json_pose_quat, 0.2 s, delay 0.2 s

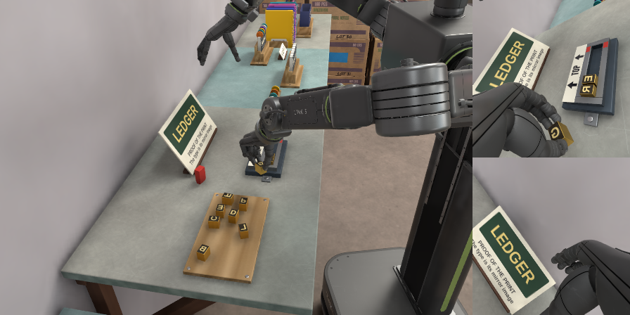R 554 -209 245, 0 0 -100, 100 0 0, 81, tips 13 -10 103, 18 89 104, 3 90 105, -11 90 102, -24 88 86. L 480 70 83, -1 3 -100, -50 86 3, 19, tips 12 -23 104, 20 -54 105, 5 -55 105, -9 -36 47, -18 -35 43. Base. Camera 572 843 639, -4 -82 -57, -100 8 -5
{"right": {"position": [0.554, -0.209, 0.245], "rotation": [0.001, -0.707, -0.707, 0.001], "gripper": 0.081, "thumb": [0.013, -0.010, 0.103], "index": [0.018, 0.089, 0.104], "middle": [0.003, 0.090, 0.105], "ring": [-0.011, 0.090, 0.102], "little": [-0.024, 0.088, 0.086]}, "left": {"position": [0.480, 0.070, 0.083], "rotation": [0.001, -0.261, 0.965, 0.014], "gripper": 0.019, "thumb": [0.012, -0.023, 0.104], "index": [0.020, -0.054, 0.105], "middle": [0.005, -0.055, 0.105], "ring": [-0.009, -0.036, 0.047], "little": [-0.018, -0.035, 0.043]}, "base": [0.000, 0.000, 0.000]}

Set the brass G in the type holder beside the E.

{"right": {"rotation": [0.000, -0.707, -0.707, 0.001]}, "left": {"position": [0.446, -0.024, 0.084], "rotation": [-0.003, -0.550, 0.835, 0.002], "gripper": 0.005, "thumb": [0.014, -0.036, 0.101], "index": [0.019, -0.048, 0.104], "middle": [0.005, -0.050, 0.103]}}
